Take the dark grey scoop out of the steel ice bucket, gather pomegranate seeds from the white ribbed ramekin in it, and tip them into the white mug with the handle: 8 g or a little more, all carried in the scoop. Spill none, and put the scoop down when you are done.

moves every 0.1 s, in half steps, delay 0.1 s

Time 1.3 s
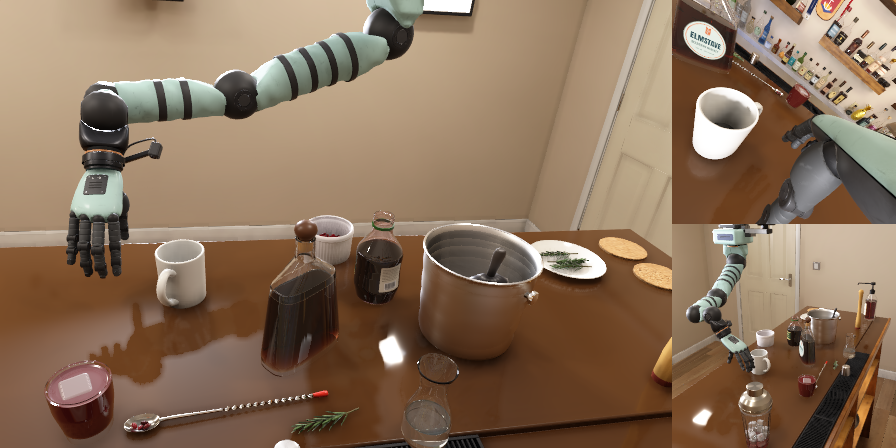C527 R413611430500600500517500402096t515488623i526605624m505606625r484606622l460602603e452559505

hold
R500494500
R500482500e500482500
R500470500e500470500
R500472500e500470500
R500486500
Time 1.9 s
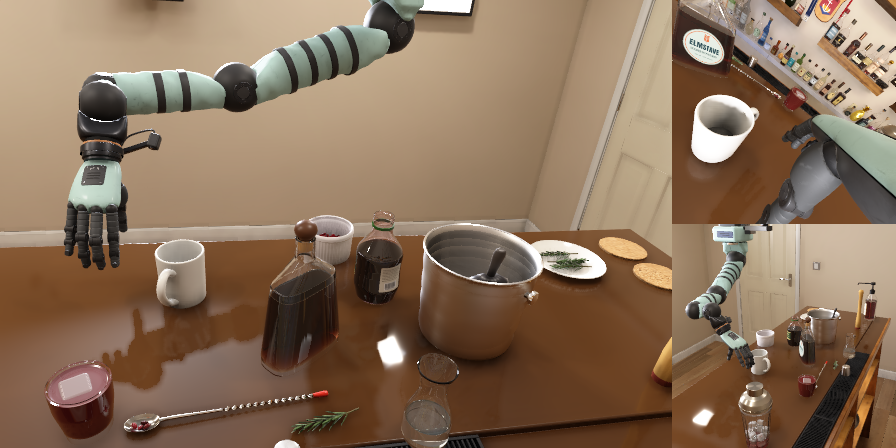C527 R413606430500600500517500402096t515488623i526605624m505606625r484606622l460602603e452554505

R500496500
hold
hold
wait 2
Rr501487501l501497502
Rr503461494l505476506
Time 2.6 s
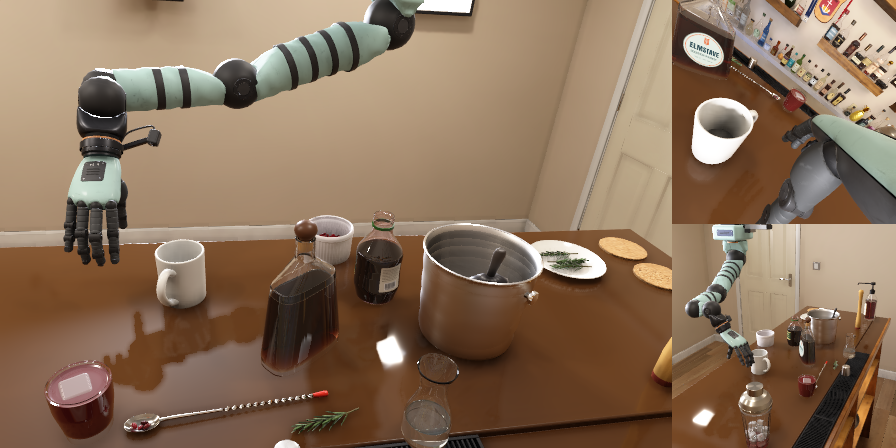C527 R413605430500600500517500402096t515488623i526605624m505606625r484604622l460602603e452554505

Rr505439468l512445493
Rr504449450l512440464
Rr501474452l507462452
Rl501490465
Rr500500491l500500488
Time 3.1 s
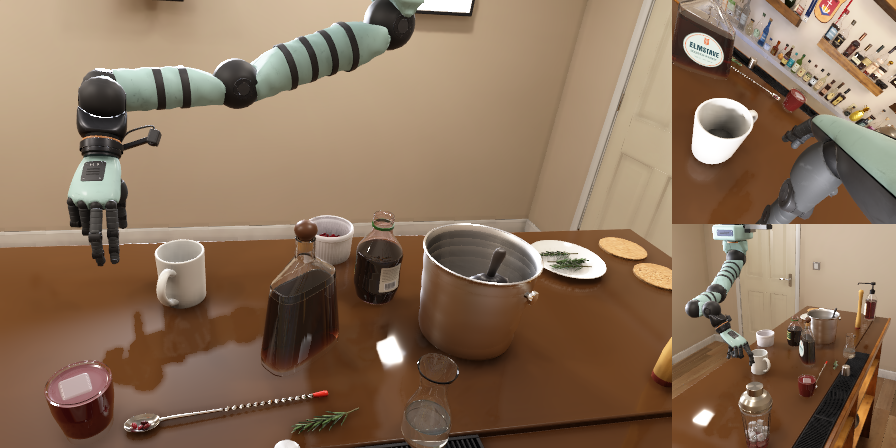C527 R413605430500600500517500402096t515488623i526605624m505606625r489540569l473537564e452554505

Rr500500498l500501496
R502498497
R509494484r500500499
R521486466501502498500l500500499
R536476449502502497500
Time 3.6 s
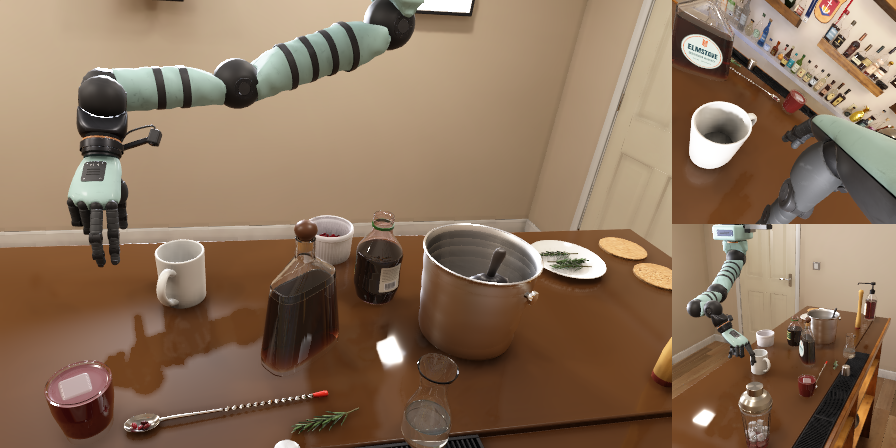C527 R415604426501600500517500401096t515488623i526605624m505606625r489540566l473538560e453553502

R551468430503504495500
R568460416504504493500
R583452405504504493500
R599444397504506493500
R614440394504506493500
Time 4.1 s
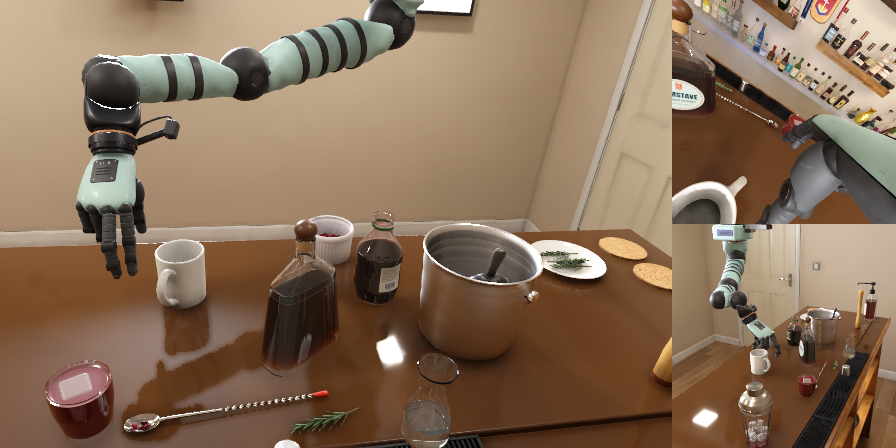C527 R433593405506600503514503401096t515488623i526605624m505606625r489540566l473537560e459546490

R628438395502506492500
R638436401502508492500
R643436408503508490500
R644436418501506489500
R641438432500506491500
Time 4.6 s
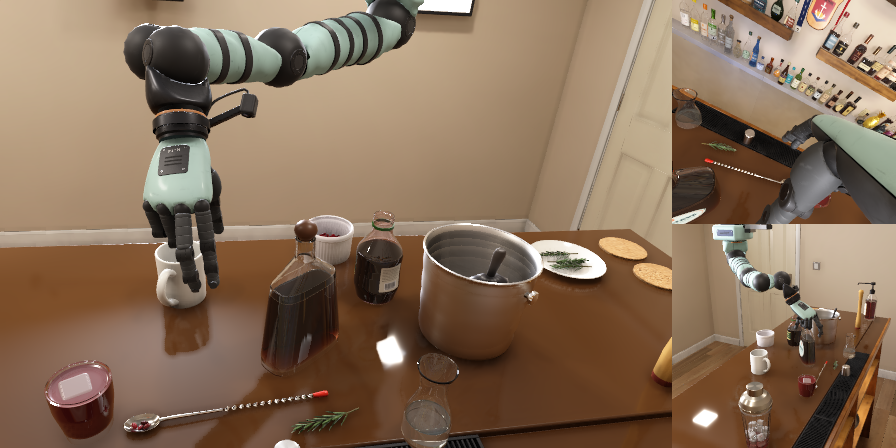C527 R474574375516599506507505400096t515488623i526605624m505606625r489540566l473537560e481531467

R633444446502506492500
R620450457502506492500
R600460469501504494500
R578470480500502496500
R553476486500502496500
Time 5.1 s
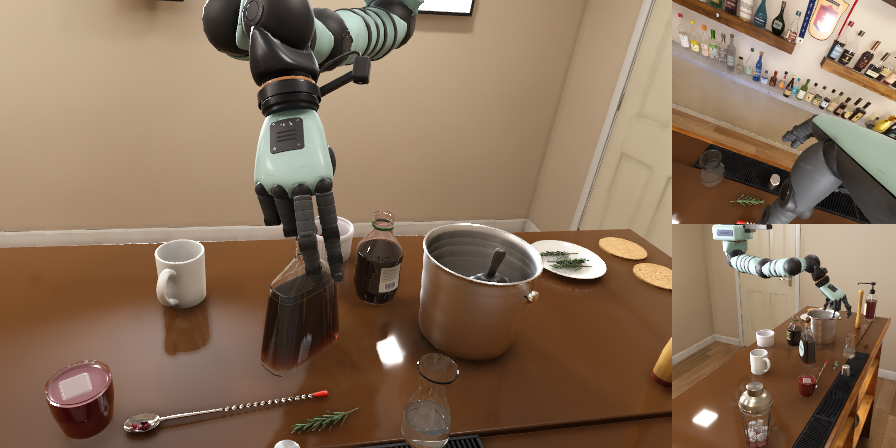C527 R505561364523597507502506400096t515488623i526605624m505606625r489540566l473537560e497523459

R527488492
hold
R500500500
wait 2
B500499501
B498495507
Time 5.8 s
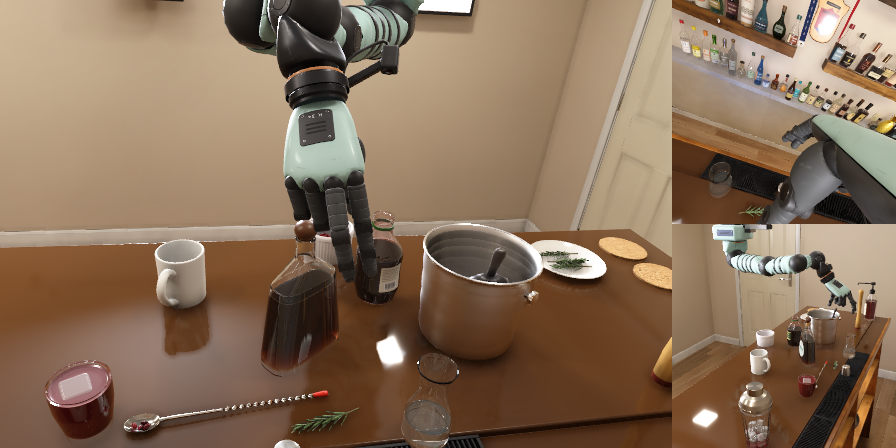C527 R509559363524597507502506400096t515488623i526605624m505606625r489540566l473537560e499522458

R500500500 B495488516
B493479526
B491471536
B488464545
B486458553
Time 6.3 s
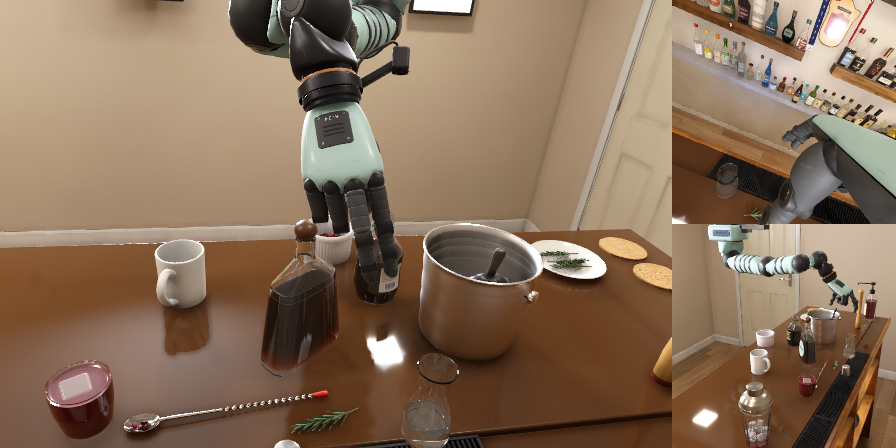C527 R514559363523597508510506401096t515488623i526605624m505606625r489540566l473537560e497522457

B485453560
B485448566
B484444571
B483441574
B482439576
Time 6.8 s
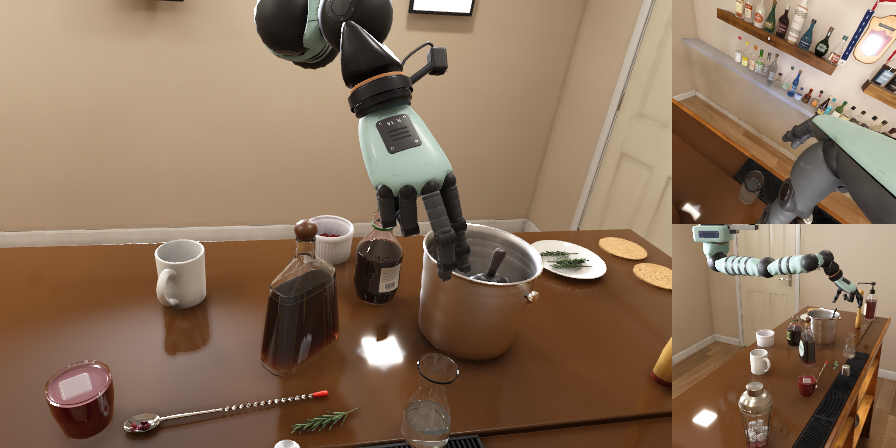C527 R530559366520597514533506406096t515488623i526605624m505606625r489540566l473537560e491522453

B482439577
B482439577
B483440576
B483443572
B484447568
